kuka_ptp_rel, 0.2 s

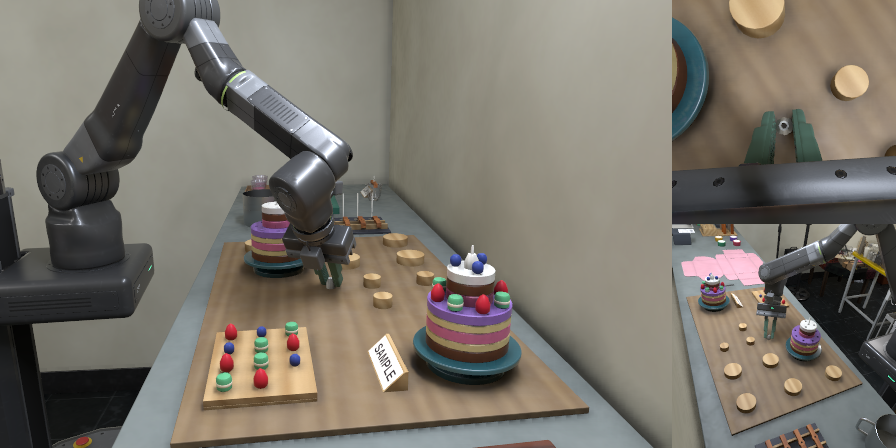R joints 36 52 70 36 66 68, 551 -271 28, 27 46 -85, 86 -51 0, 16. Torso joints 449. Base. Camera 423 -1140 357, 15 96 -25, 99 -16 0

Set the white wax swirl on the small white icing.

PTP_REL {A1 -0.07, A2 -1.85, A3 -0.11, A4 -0.47, A5 1.56, A6 1.28}
GRIP(10.9)
